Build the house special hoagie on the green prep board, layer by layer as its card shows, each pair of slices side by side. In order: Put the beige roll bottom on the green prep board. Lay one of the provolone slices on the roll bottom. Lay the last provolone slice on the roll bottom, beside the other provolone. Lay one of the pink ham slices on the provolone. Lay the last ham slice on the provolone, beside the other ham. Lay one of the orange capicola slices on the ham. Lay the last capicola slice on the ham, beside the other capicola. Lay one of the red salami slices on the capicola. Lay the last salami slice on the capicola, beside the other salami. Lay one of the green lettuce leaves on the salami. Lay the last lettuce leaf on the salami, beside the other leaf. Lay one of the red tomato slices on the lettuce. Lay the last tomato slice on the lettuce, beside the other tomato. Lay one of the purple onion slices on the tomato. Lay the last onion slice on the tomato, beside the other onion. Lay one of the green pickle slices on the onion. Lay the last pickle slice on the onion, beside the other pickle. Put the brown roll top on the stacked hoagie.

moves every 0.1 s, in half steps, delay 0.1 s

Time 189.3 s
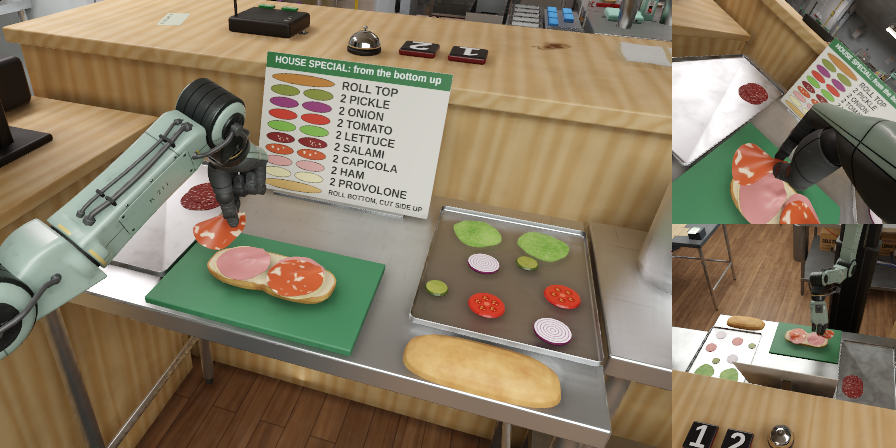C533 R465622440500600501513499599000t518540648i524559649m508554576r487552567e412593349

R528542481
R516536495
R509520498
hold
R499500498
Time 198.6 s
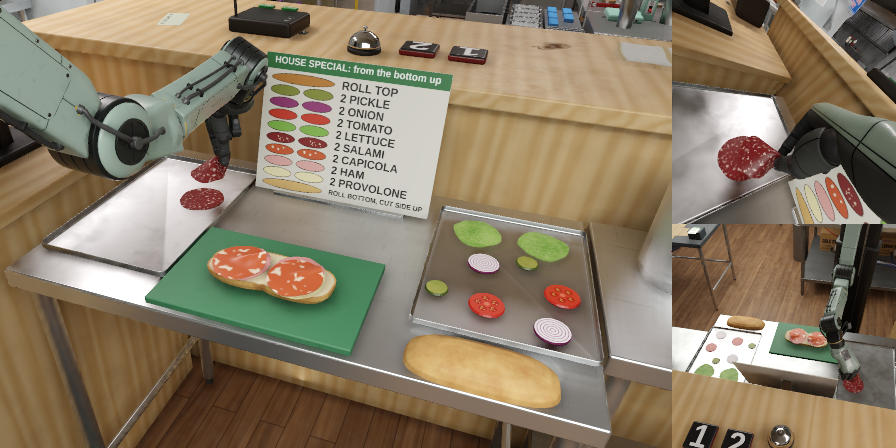C533 R447626505500600500456500590000t519549649i522568651m508554576r487552568e431570401

R546492423500512500500
R553494413498514501500
R555494408498514501500
R557492407498514501500
R557492407497514500500
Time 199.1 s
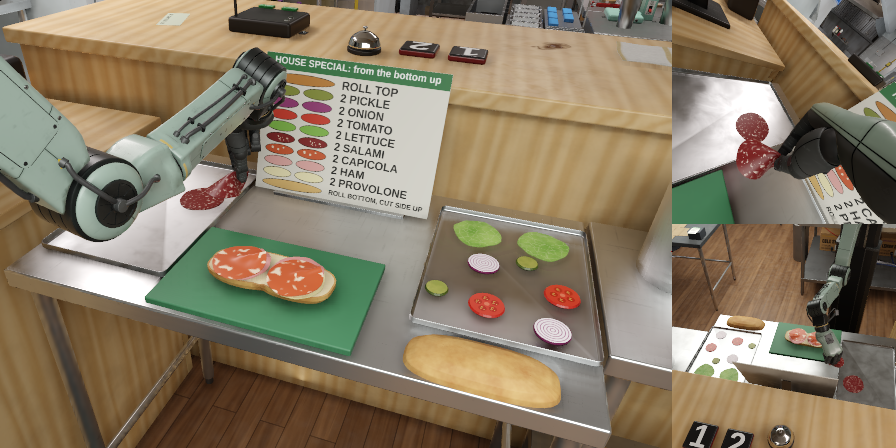C533 R462623482500600501468499595000t519549649i522568651m508554576r487552568e431581383

R557494407497514500500
R557494407497514500500
R554494407498514501500
R554496407498514501500
R553498405497514500500
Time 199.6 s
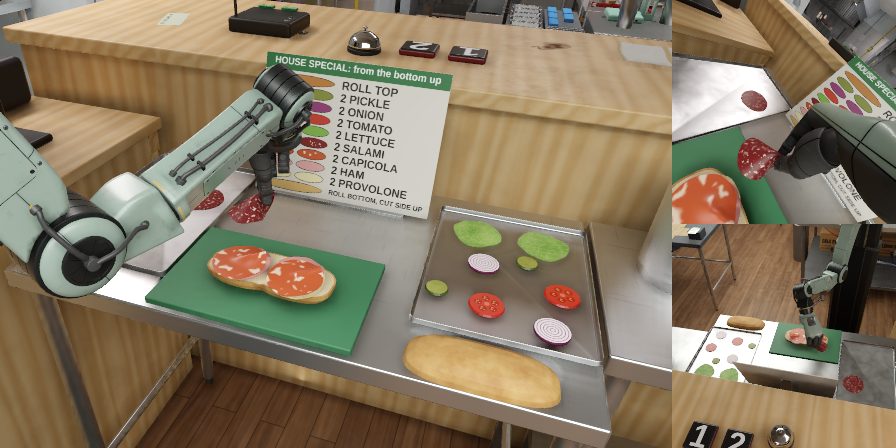C533 R477621456500600501481499598000t519549649i522568651m508554576r487552568e430587367

R550498405497514500500
R549500403497514500500
R549504406497514500500
R543518426497512500500
R537534450497508500500
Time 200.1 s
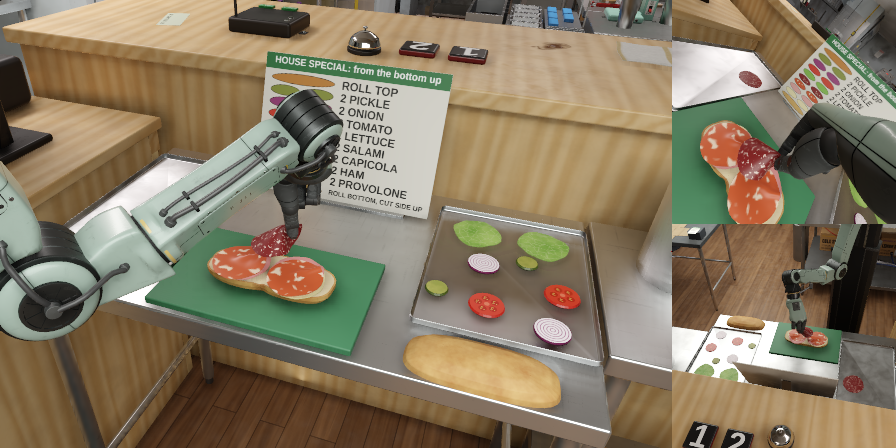C533 R489622433500600501493499600000t519549649i522568651m508554576r487552568e428589358

R529540475
R519534492
R510520500
hold
hold
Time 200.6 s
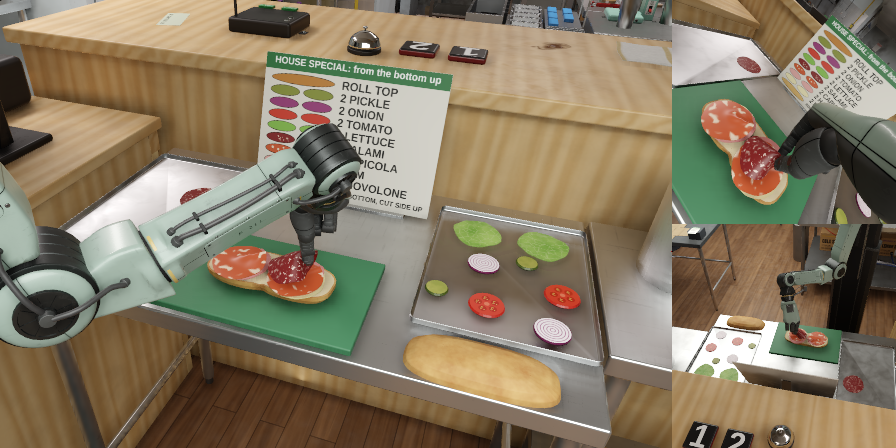C533 R494630428500600499496500600000t519549649i522568651m508554576r487552568e428590356

hold
R500500500502500499500
Rt502506497i501494497m500500502r500499502
Rt501492499i499505499m500499504r500497508
Rt501482500i499513500m500498511r500499508
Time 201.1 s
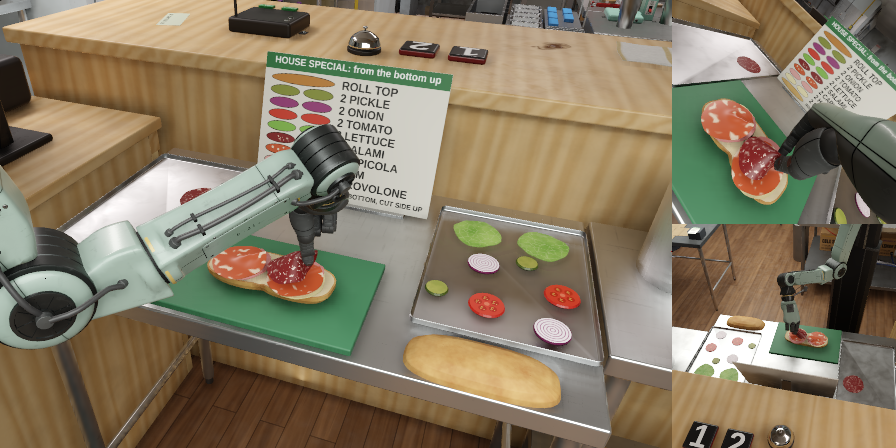C533 R494630428500600500496500600000t519548649i522569650m508554577r487551569e428590355

Rt500481500i498515500m500499506r500498508
Rt500488500i499509500r500499505
Rm500500503
Rm500500503
hold
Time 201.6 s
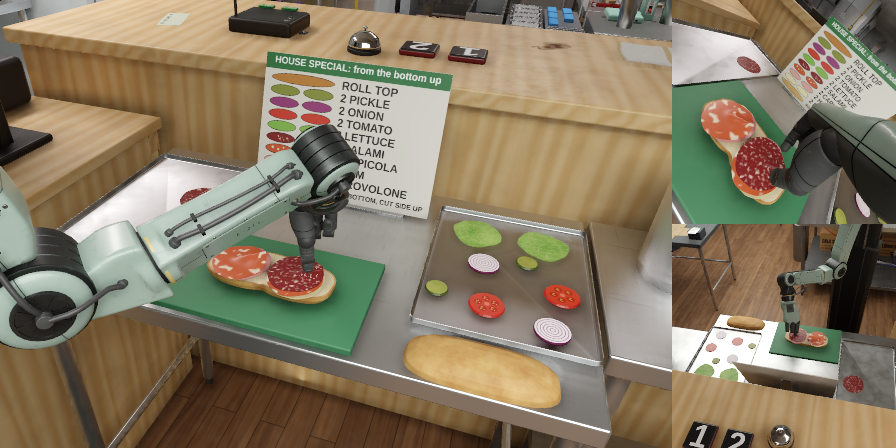C533 R494630428500600500496500600019t519529649i520583650m508552587r487549579e428590355

Rm499500503
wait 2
R493490511t500498500i499502500
R483482524500502500500
R468484543500504500500t500499500
R454490561500506500500
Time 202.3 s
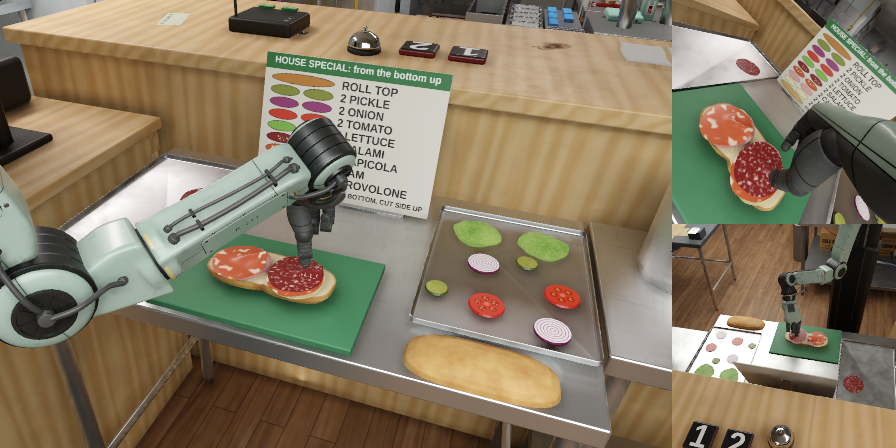C533 R492627432500600500497500600022t519528649i520585650m508552590r487549579e427590357

R447494575500508500500
R442498578500508500500
R440500580500508500500
R440500580503508500500
R443502580503508500500
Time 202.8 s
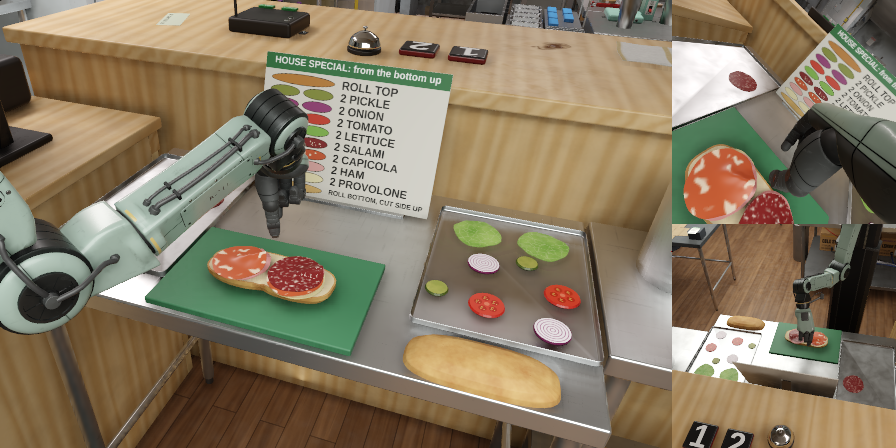C533 R478626450500600499503501600022t519528649i520585650m508552590r487549579e424590361

R443506580502508499500
R442510578502510499500
R440512580501510502500
R443512580501508502500
R442514578503508500500
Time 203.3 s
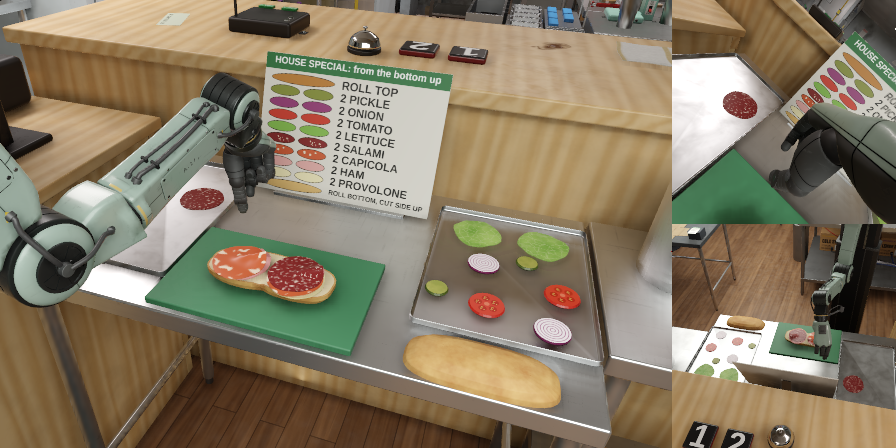C533 R460629475500600499513501599022t519528649i520585650m508552590r487549579e421587372

R442516578503508500500
R444518577502508499500
R445516573502508499500
R451516567503506500500
R464512551503506500500
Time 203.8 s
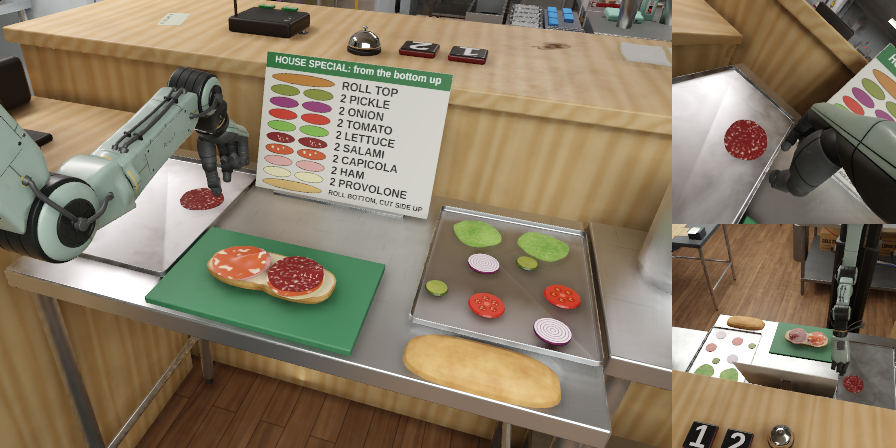C533 R445633496500600499520501598022t519528649i520585650m508552590r487549579e418583385

R476508534
R490504516
R498500504
hold
hold
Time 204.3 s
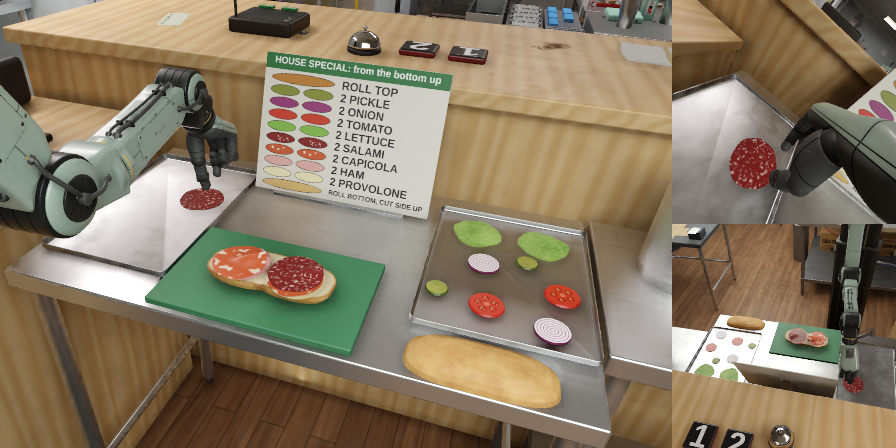C533 R440635502500600500522500598022t519528649i520585650m508552590r487549579e417581389

R500512500
R500526503
R498540504
R498548504
R500544500
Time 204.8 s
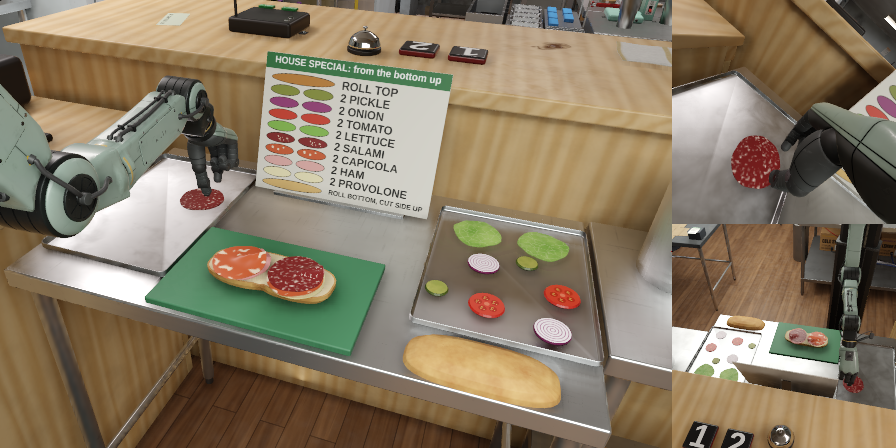C533 R440641503500600500522500598022t519528649i520585650m508552590r487549579e417581389

R500530500
R500516500
hold
hold
hold
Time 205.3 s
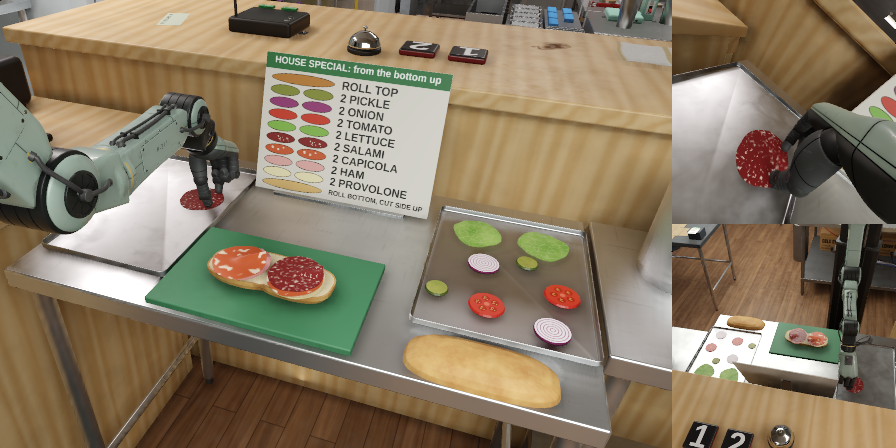C533 R440646503500600500522500598022t519527648i520585650m508552590r487549579e417580390

Rt500504500i500498500
Rt500505500i500496500
hold
Rt501506500i501496500
Rt501501500i501495500
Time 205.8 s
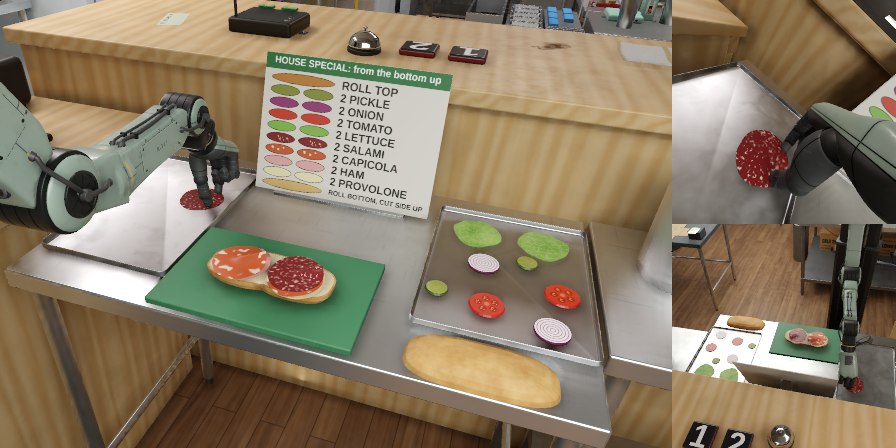C533 R440646503500600500522500598020t519528649i520582650m508552590r487549579e417580390

hold
Ri500495500
Ri500494500
Ri500494500
Ri501493500
hold
Rt501507499i501492498m500500499
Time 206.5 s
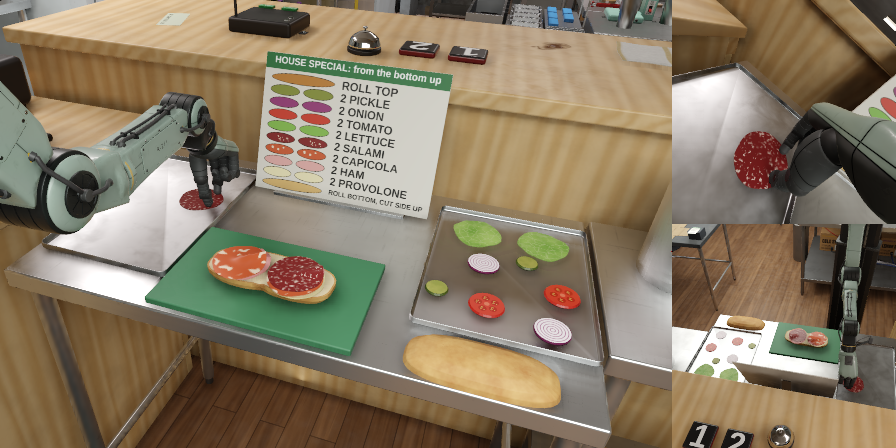C533 R440646504500600501522499598018t519527649i520577651m508552590r487549579e417581390

Rt501512498i502488496m500500496r500500497
Rt501514497i502486495
Ri501492498m501500496r500500496
Rm501500496r500500497
Ri500498500m500500496r500500497
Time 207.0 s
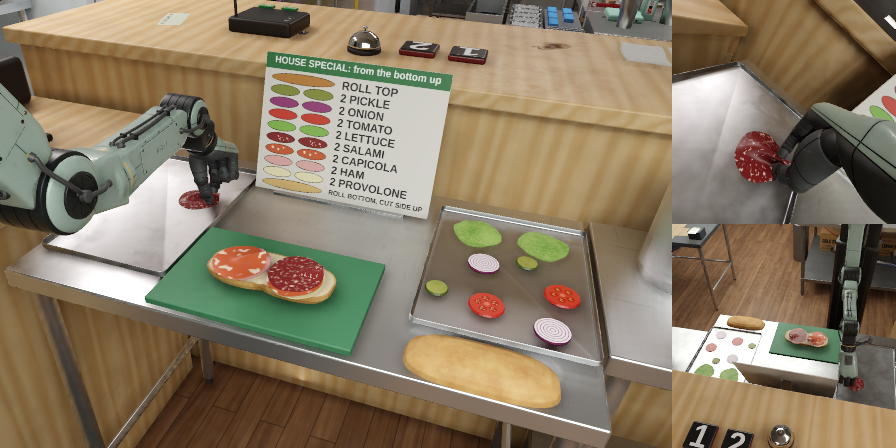C533 R440646503500600500522500598000t520539647i523563647m508552586r487549576e417581390

Rt500504500m500500496r500500497
Rt501505499i501497499m500500496r500501497
Ri501496499m500500496r500501497
Rt501505499m500500497r500501497
Rm500501497r500501497
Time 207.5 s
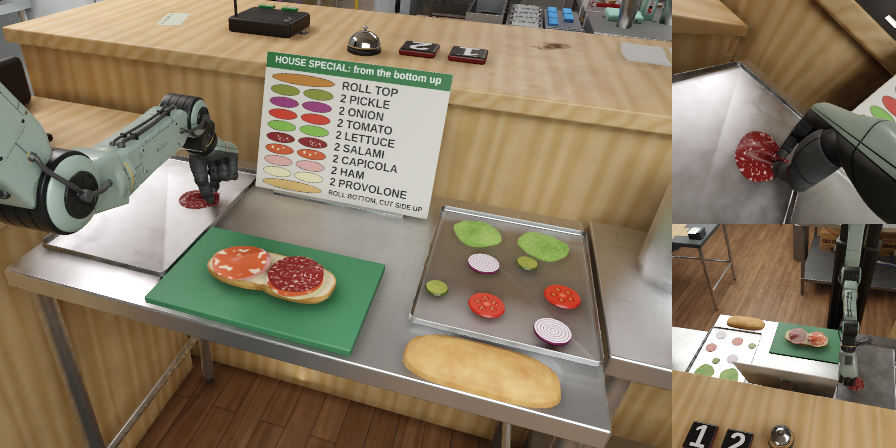C533 R440646503500600500522500598000t520541647i523562648m508553578r487550570e417581390

Rt500506499i500495499
Rr500501498
hold
Rt501508498i501494498
R500500497
R502486499
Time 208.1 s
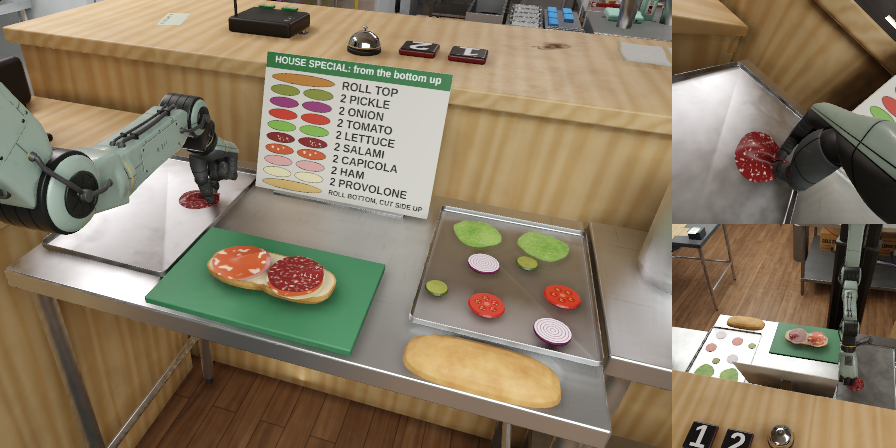C533 R440646503500600500522500598000t520541647i523561648m508554576r487551567e417581389

R502464499
R500442497
R503432490
R508432481
R512444476
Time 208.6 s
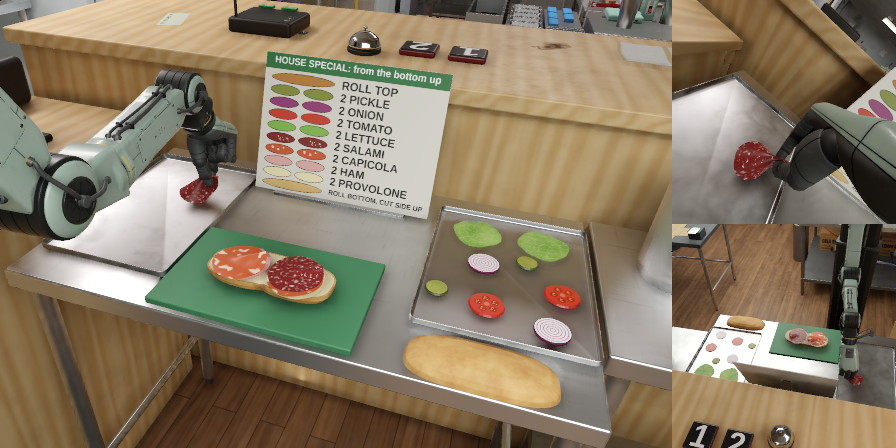C533 R440633502500600501522499598000t520541647i523562648m508554576r487551567e417581388

R510462477
R505480484
R502492493
hold
hold
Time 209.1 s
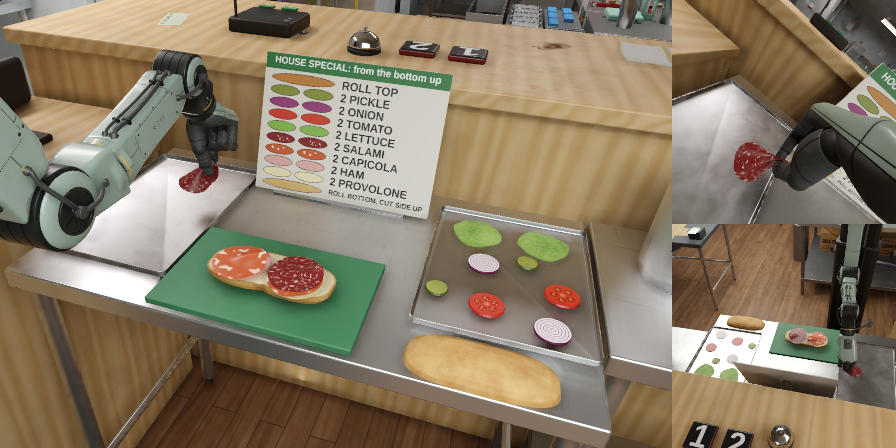C533 R442626497500600501522499598000t520541647i523562648m508554576r487551567e417583385

hold
R508496484
R516494465
R527492441
R537488420
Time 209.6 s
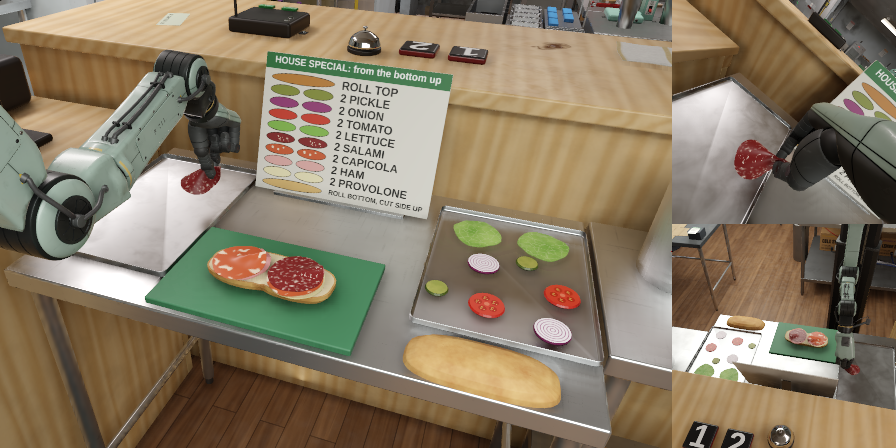C533 R446625490500600501522499598000t520541647i523562648m508554576r487551567e417585379

R543486408
R545486404
R542488404497500500500
R540492402
R540494402
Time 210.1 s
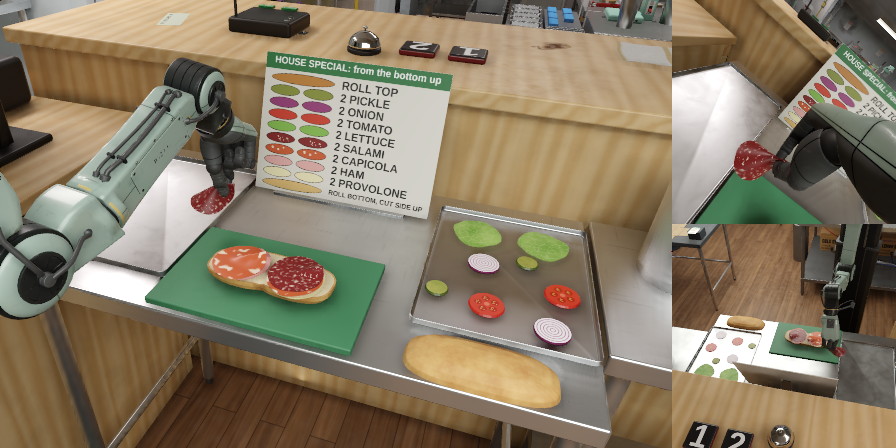C533 R456621467500600501522499598000t520541647i523562648m508554576r487551567e416590365

R539496401
R538500399
R536506406
R533522429
R530538454
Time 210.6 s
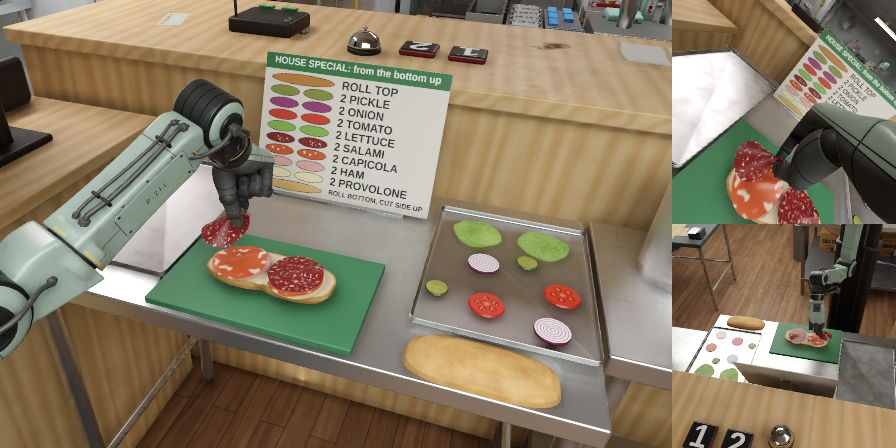C533 R466621441500600501522499598000t520541647i523562648m508554576r487551567e411593350

R523542477
R517534492
R508520497
R502506499
hold
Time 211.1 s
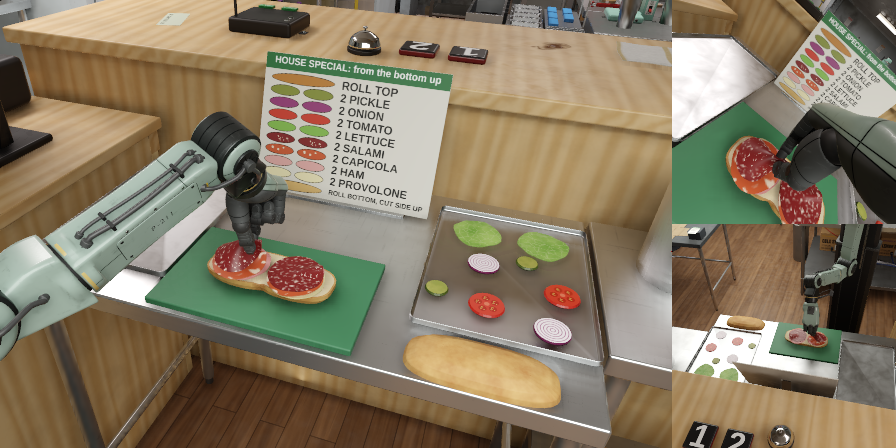C533 R471630436500600500522500598000t520541647i523562648m508554576r487551567e410593347

hold
Rt501508498
Rt500503499i500500499m500500502r500499503
Rt500495501i498512502m500499505r500498506
Rt500489501i498520501m500499511r500496509
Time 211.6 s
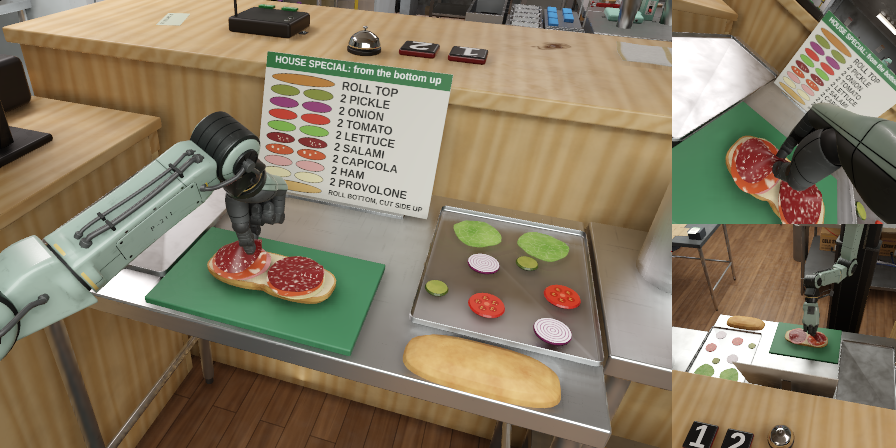C533 R471630436500600500522500598000t520541647i523563648m508553577r487550569e410593347

Rt500489501i498518501m500499506r500498508
Rt500493501m500500503r500500506
Rm500500503
hold
Rr500500501
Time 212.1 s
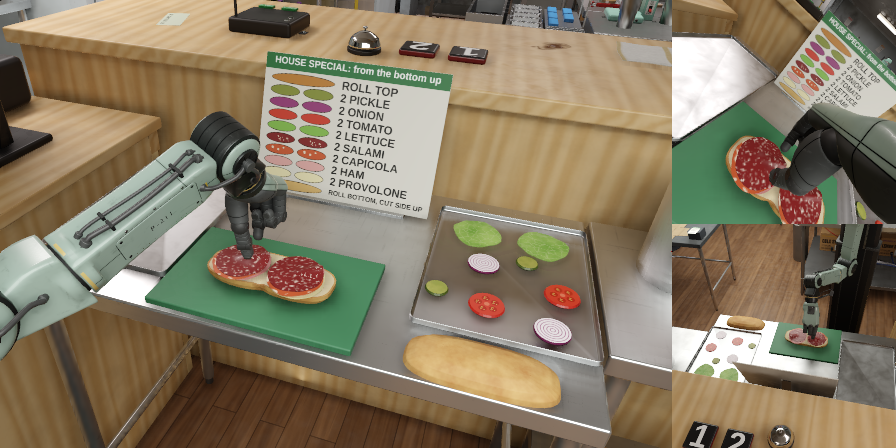C533 R471630436500600500522500598019t520530649i520583650m508552587r487548579e410593347

Rm499500502
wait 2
R500486500
R500470500
R500464500
R500466500
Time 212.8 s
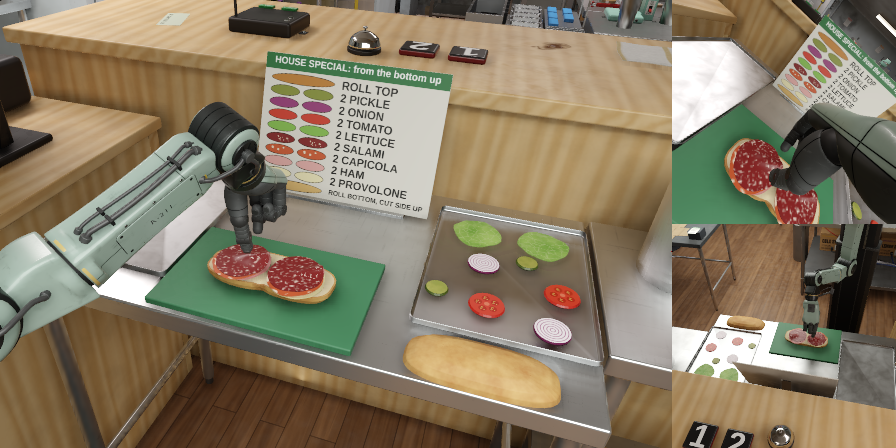C533 R471625436500600500522500598019t520529649i520583650m508552589r487548580e411593347

R500480500
hold
R500500500
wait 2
B500500497
B500500491
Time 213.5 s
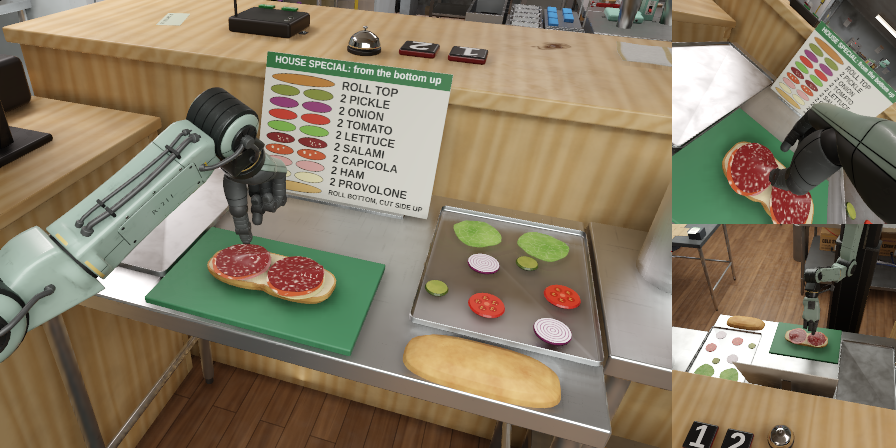C533 R471622436500600500522500598019t520529649i520583650m508552589r487548580e411593348

B500500483
B500500477
R502500499 B500500471
B500500465
B500500459
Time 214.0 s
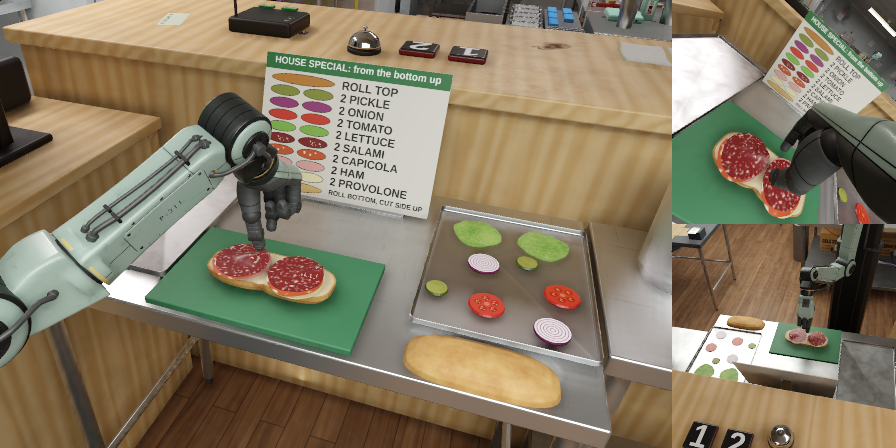C533 R478622430500600500529500596019t520529649i520583650m508552589r487548580e413593347

R501500499 B500500454
B500500449
B500500445
B500500442
R500500500500502500500 B500500438
